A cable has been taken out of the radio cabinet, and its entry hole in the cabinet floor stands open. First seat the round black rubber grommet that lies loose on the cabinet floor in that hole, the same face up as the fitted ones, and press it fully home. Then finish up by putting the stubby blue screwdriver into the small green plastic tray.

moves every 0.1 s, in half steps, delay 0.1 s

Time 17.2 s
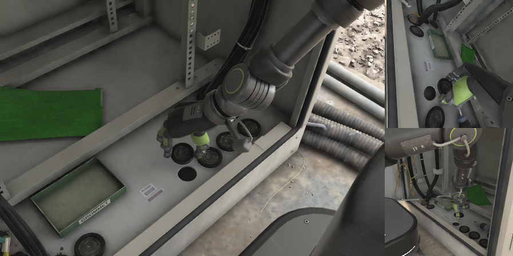C548 R501661380501600506401500515044t517519614i526578614m506579614r488547558l474545553e571553375

R500500498t500503499i499500500m501500500r500500503l500500502
R504510494l500500502
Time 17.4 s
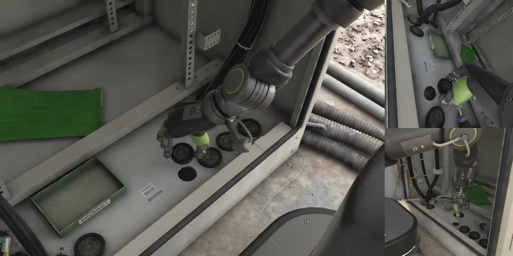C548 R501661380501600506401500515044t516518614i526578614m506579614r488546559l474544554e571553375

R508520488r500500502
R513528484t500505500i500498500m500499500
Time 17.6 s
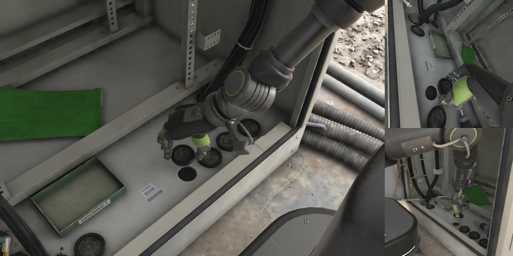C548 R501662379501600506401500515045t516518613i525579614m507580615r488547561l474544556e571554375

R511530484t501510499i500495500m500497499
R508528490t501515498i500493500m500495499r500500498l500500498
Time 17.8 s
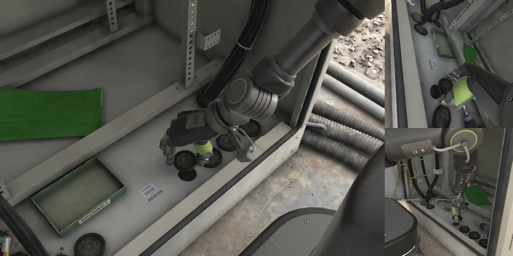C548 R502665377501600506401500515045t516518613i525579614m507580615r488546562l474544556e572556375

R504524494t501516497m500494499
R502520498t501513498i500495500m500496500l501500498
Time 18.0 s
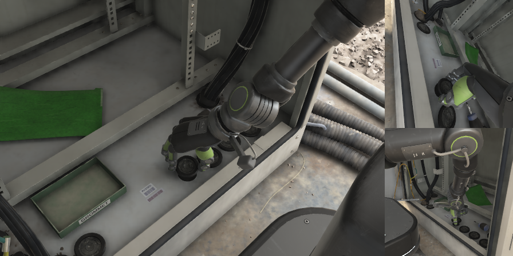C548 R503668377501600506401500515044t516519614i526578614m507579614r488546561l474544555e573559376

R500518500t502510499i499497500m500497500r500500498l501500498
Rt502509499i499497500m500497500r500500498
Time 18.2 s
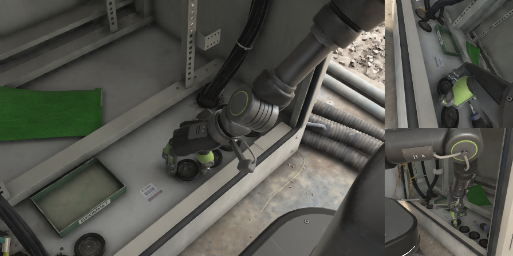C548 R503671376501600506401500515045t516519614i526579614m507580615r488546560l474544554e573561376

Rt501507499i499498500m500498499
R500500500t500503500i500499500m500499500r500500501l500500501
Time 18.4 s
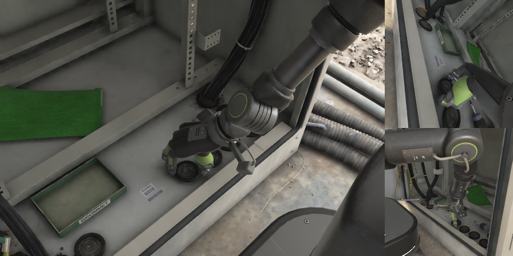C548 R503671376501600506401500515047t516517614i526580614m507580615r488546558l475544553e572562377

Rt500501500i501500500m501500500
Rt500501500i500501500m500501500
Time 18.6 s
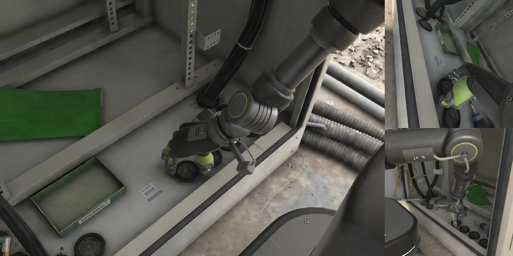C548 R503671376501600506401500515049t516516614i526580614m506581615r488546559l475544553e572562377

Rt500501500i500502500m500502500
Rt500500499i499502500m500502500
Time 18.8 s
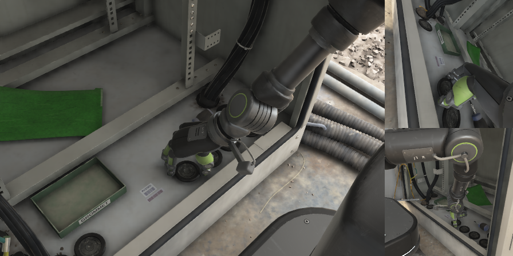C548 R503671376501600506401500515051t516515614i527581614m507582615r488546559l475544554e572562377

Rt500496500i499506500m500505500r500500501l500500501
Rt500494500i499507499m500507500r500500502
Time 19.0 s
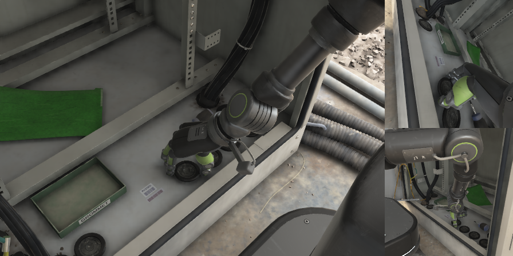C548 R503671376501600506401500515052t516515614i527583614m506583615r488546560l475544554e572562377

Rm500507499l500500501
Rt501497499i500503499m500506499r500500502l500500501
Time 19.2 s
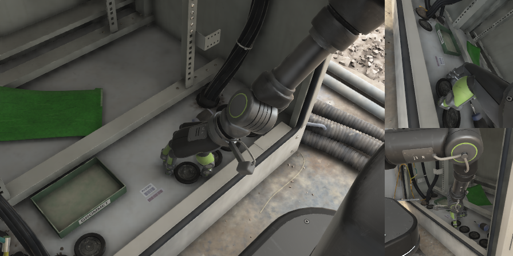C548 R503671376501600506401500515060t515511614i526587613m507588615r488546561l475544555e572562377

Rm500502499r500500502l500500503
Rt501500499m500499500r500500502
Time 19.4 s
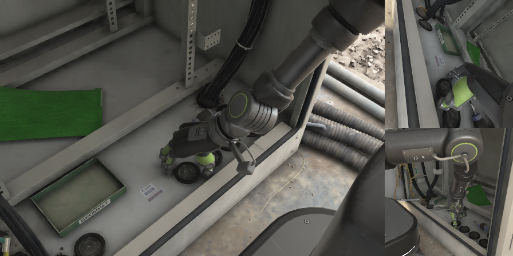C548 R503672376501600506401500515063t516510613i526588613m507591614r488546562l475544555e572563377

Rt500502500i500501500m500497500
hold
hold
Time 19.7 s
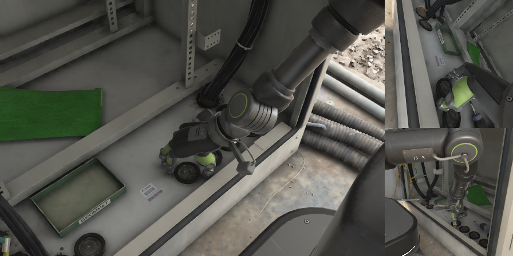C548 R503672376501600506401500515061t516510613i526585613m507590614r488546563l475544558e572563377

R500482500
R502468500500500502500
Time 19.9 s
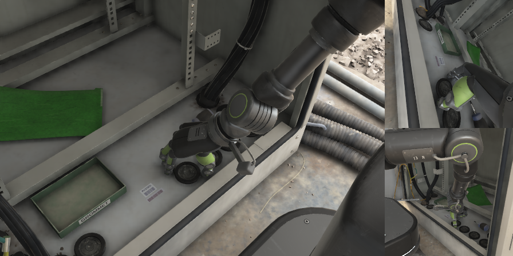C548 R503672376501600506401500515060t516511613i526587613m507588614r488546563l475544558e573563377

R504468500499504514500
R504480498499508528500
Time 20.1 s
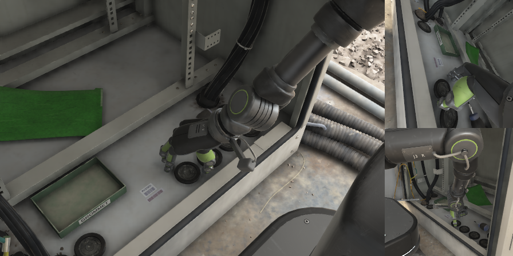C548 R503668376501600506401500515060t516512613i526587613m507588614r488546563l475544558e573560376

R506486498499512534500
R508486502501512534500
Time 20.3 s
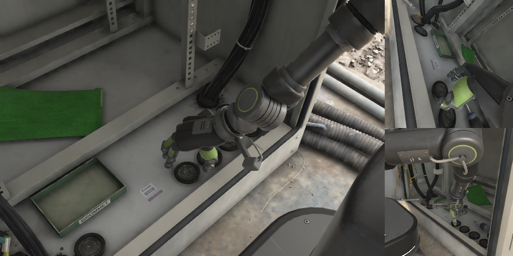C548 R503666376492599506402491517060t516512613i526587613m507588614r488546563l475544558e582564376

R508488504501510528500
R508494506501506520500
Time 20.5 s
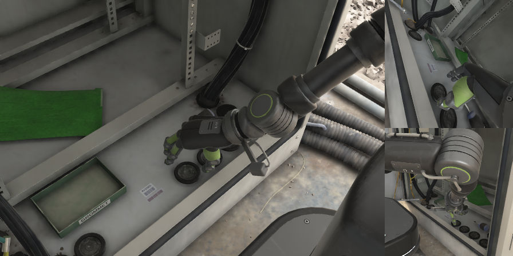C548 R504665376480598506405479522060t516512613i526587613m507588614r488546563l475544558e592571374

R504496502
hold
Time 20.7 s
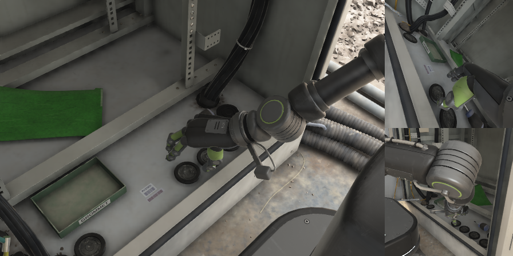C548 R504664377473596507407472524060t516512613i526587613m507588614r488546563l475544558e598575372

hold
hold
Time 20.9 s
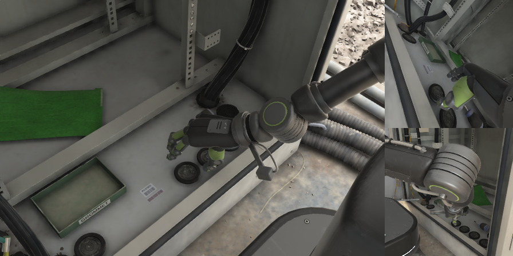C548 R505664377472596508407471524060t516512613i526587613m507588614r488546563l475544558e599576371

Ri500501500
Rt514508501i500506499m500503500r500500501
Rt537525495i501520494m500514499r500500513l499499505
Rt548546481i502537480m499530494r497522538l497506522
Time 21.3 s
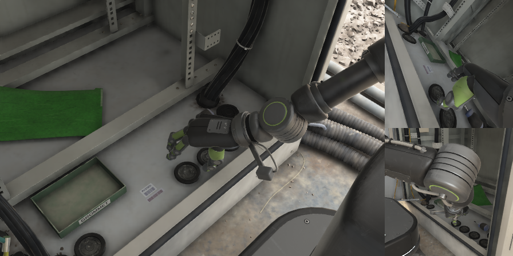C548 R505664377472596507407471524060t519513613i526589613m507589614r488546564l475544558e599576371

Rt536560466i502535478m499543482r494563537l489535534
Rt501563460i502527478m498537480r493580514l483563518
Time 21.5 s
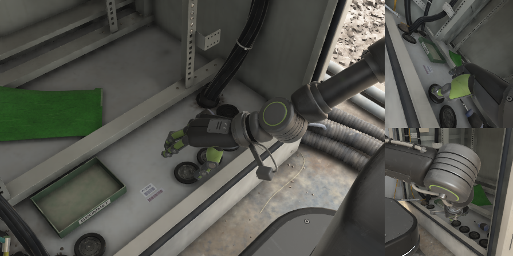C548 R505664377472596507407471524056t551532610i527605608m506602613r488547579l475544565e599576371

Ri501513488m499522484r497565490l484558501
Rt487520487i500504496m499504496l494534489
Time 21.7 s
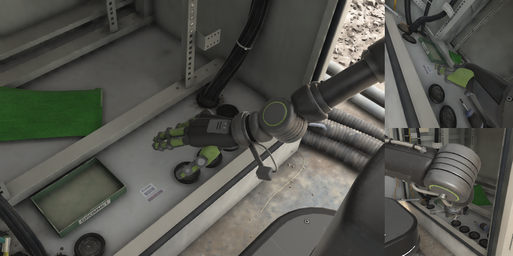C548 R505664377472596507407471524040t570572584i528625595m506631600r483598607l464573593e599576371

Rt495502500i497493506m500492506l499513490
Rt496489508i492467521m499463517r500486508l501500500
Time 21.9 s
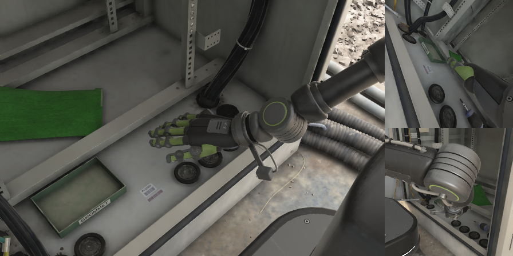C548 R505664377472596507407471524026t557592571i528630590m505637595r482627593l457605584e599576371

Rt489478511i492442522m500428502r503443512l505470511
Rt479468508i496435512m501424473r505422486l512441498
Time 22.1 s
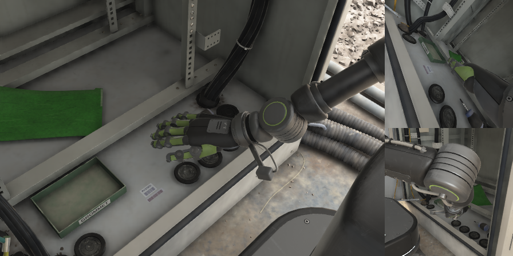C548 R505664377472596507407471524017t556589574i525620598m505626603r482626593l458608581e599576371

Rt473465499i499455502m502450464r505437465l514442476
Rt478474497r503470461l506465469
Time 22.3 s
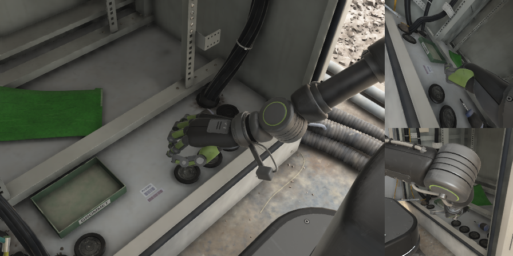C548 R505664377472596507407471524000t546574581i519578613m505568601r485576603l467579592e599576371

Rt486485495i500493498l504490476
Rt494496496m500499495
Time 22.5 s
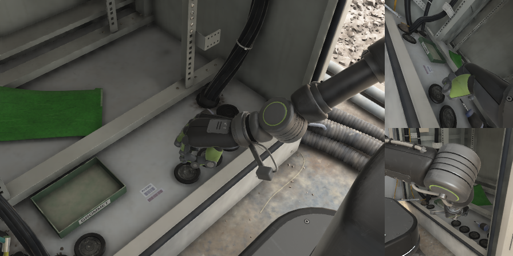C548 R505664377472596507407471524000t531553580i520559611m506551577r487547572l470544568e599576371

R500500500t497498499i500497499m500500496r500500497l501500496
R500510500t498498499i501495499m500500496
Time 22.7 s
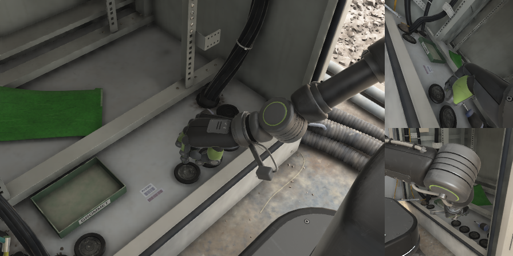C548 R505664377472596507407471524000t525549577i520556611m506550574r488546565l472543559e599576371

R500522500
R500532500
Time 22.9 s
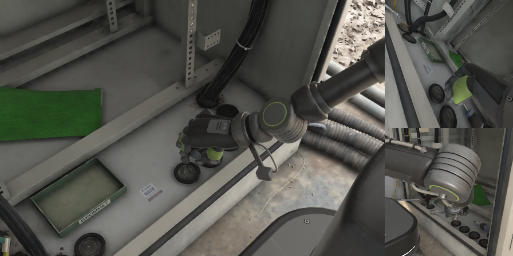C548 R505665377472596508407471524000t524548577i520555610m506550572r488546564l473544558e598576371

R500532500i500499500
R500528500
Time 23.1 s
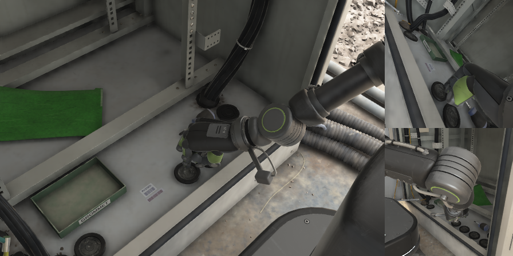C548 R505668377472596507407471524000t523546576i521553610m506550571r488546564l473544558e597578372

R500522500e496522498
R500518500e496520498
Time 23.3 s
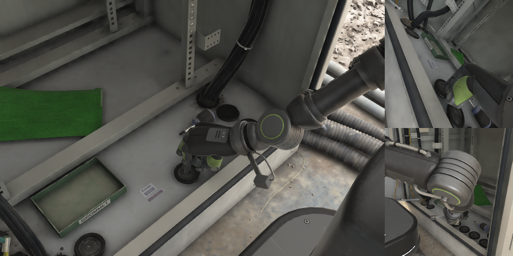C548 R505671377472596507407471524000t523546576i521553610m506550571r488546564l473544558e595580372

R502522498e494514500
R502528498e488516502
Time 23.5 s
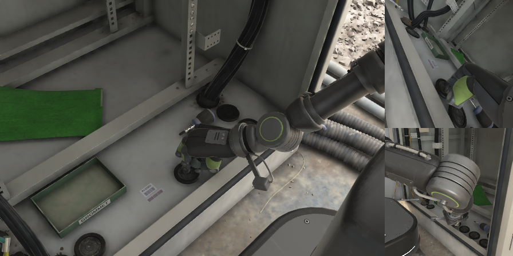C548 R504672377471595508408470524000t523546576i521552610m506550571r488546564l473544558e596581372

R504532498e488516502
R506534498e486512503
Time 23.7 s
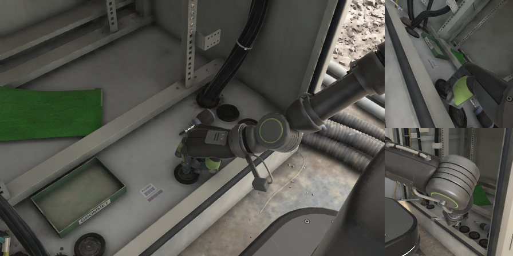C548 R504672377470595508408469524000t523545576i521551609m506550571r488546564l473544558e595582372

R506534496498500496500
hold
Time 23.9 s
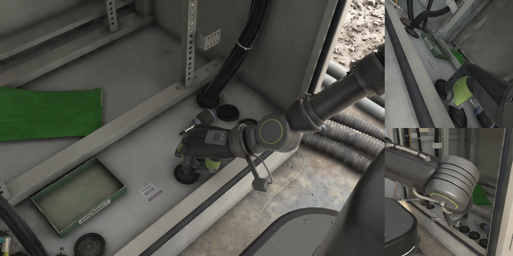C548 R504672377470595508408469524000t523545576i521550609m506550571r488546564l473544558e595582372

hold
R508534496i499504501
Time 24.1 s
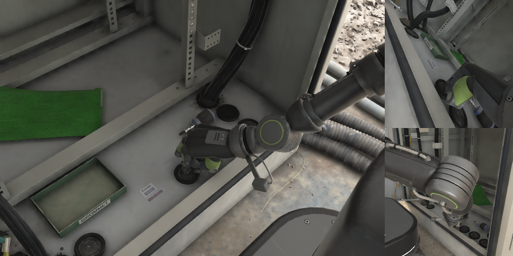C548 R504672378469595508408468524000t523545576i521550609m506550571r488546564l473544558e595582372

hold
hold
R506518498i499506502
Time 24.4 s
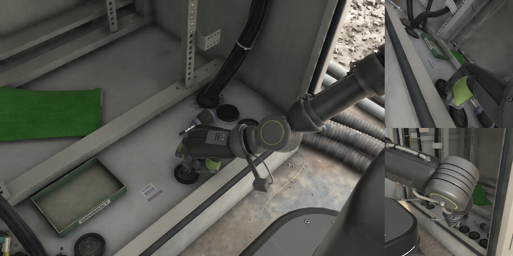C548 R504672377469595508408468524000t523545576i521550609m506550571r488546564l473544558e596582372

R506500498
R506468504
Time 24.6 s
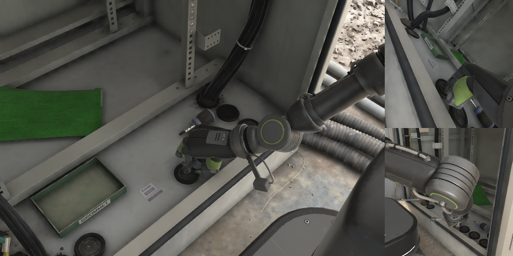C548 R504672377470595507408469524000t523545576i521552610m506550571r488546564l473544558e596582372

R506438510502504496500i499504501
R507432522502514498500i500499500
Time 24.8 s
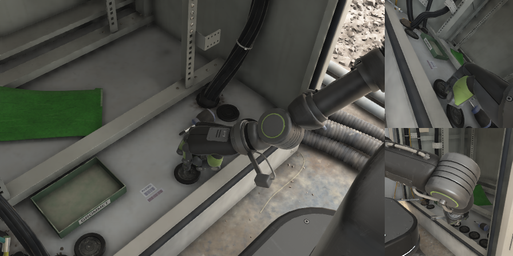C548 R505668378471596507408470524000t523546576i520555610m506550571r488546564l473544558e597580371

R513452532500524498500
R518470545498532496500
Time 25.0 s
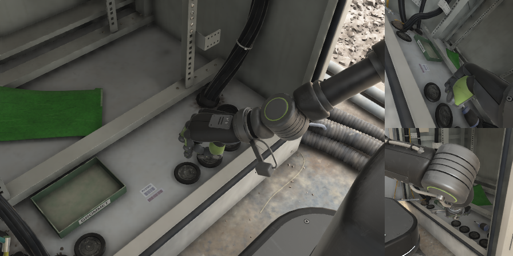C548 R506662381472596509409471530000t523546576i520554610m506550571r488546564l473544558e600576370

R522480551498536496500i500499500
R524482557500538496500
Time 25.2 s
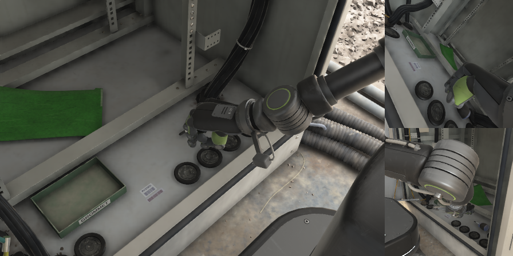C548 R508659385475596512413472541000t523546576i521554610m506550571r488546564l473544558e602574370

R524484557500538496500
R522484557500538496500
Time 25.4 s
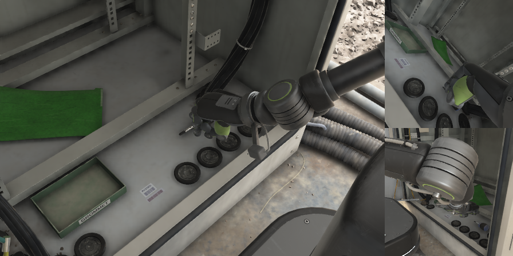C548 R510657391478596515419473552000t523546576i521554610m506550571r488546564l473544558e603573369

R522484557500538496500
R522484557500536496500
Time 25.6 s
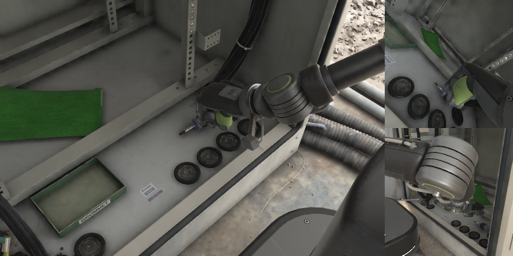C548 R513656397481597517426475563000t523546576i521553610m506550571r488546564l473544558e604572369

R520484553500534496500
R515488541502526496500
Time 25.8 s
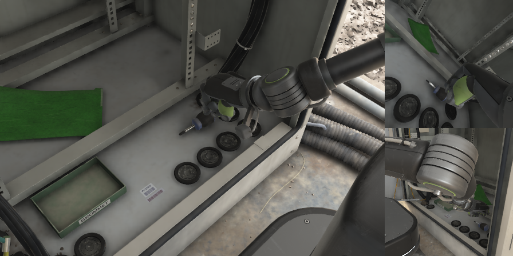C548 R515655403485597519435476572000t523546576i521553610m506550571r488546564l473544558e603571369

R509490526502518498500
hold
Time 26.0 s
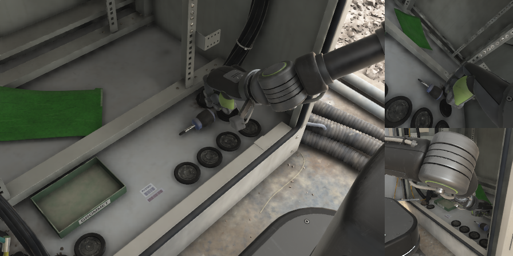C548 R517653407488597521441476577000t523546576i521553610m506550571r488546564l473544558e602571369

R502498504
hold
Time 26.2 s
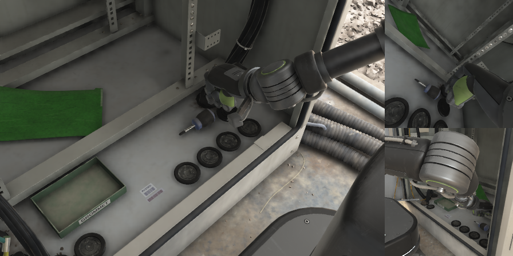C548 R517653408488597521443476578000t523546576i521553610m506550571r488546564l473544558e602570370

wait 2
Rt500500502i500502501m500500501
Rt499499511i499514503m500500510
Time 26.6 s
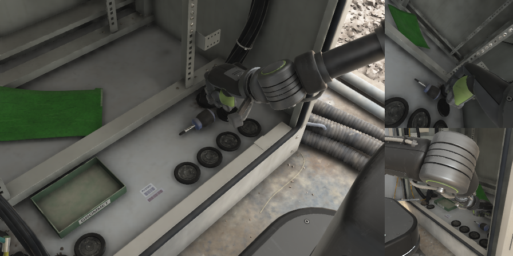C548 R517653408488597521442476578000t523546576i521553610m506550571r488546564l473544558e602570370

Rt496483531i501530503m499507529
Rt494461536i502536501m499532541
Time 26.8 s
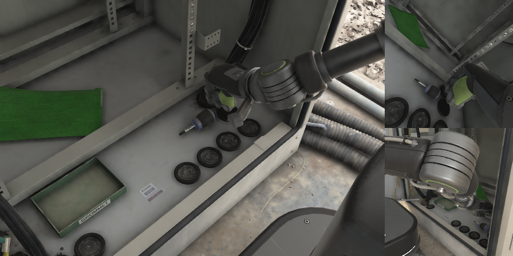C548 R517653408488597521442476578000t522546579i520557611m506550573r488546564l473544558e602570370

Rt495455526i504530498m501548533l501500500
Rt497465509i505521496m502542515
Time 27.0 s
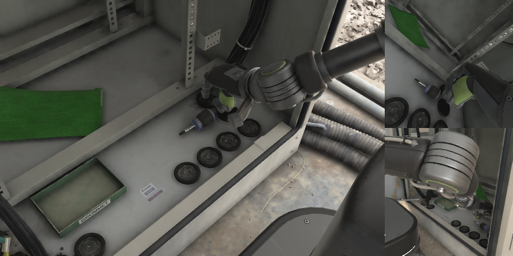C548 R517653408488597521442476578018t519534604i521579614m505556599r488546564l473544558e602570370

Rt499482500m502524502
Rm501512499
